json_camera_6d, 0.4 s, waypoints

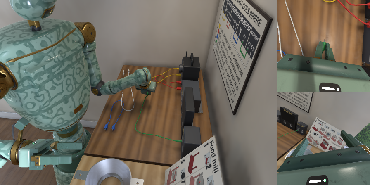R -186 169 546, 100 3 7, 7 0 -100, 110. L 57 0 1167, 19 40 90, 94 18 -27, 11. Base. Camera 1632, -3 -78 -62
{"right": {"position": [-0.186, 0.169, 0.546], "rotation": [0.026, -1.000, 0.005, 0.071, -0.003, -0.997], "gripper": 0.110}, "left": {"position": [0.057, 0.000, 1.167], "rotation": [0.271, -0.900, 0.340, 0.944, 0.181, -0.274], "gripper": 0.011}, "base": [0.000, 0.000, 0.000]}

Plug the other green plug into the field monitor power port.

{"right": {"position": [-0.186, 0.168, 0.546], "rotation": [0.028, -1.000, 0.000, 0.074, 0.002, -0.997], "gripper": 0.110}, "left": {"position": [0.066, 0.048, 1.090], "rotation": [0.642, -0.751, 0.151, 0.665, 0.448, -0.597], "gripper": 0.000}, "base": [0.000, 0.000, 0.000]}
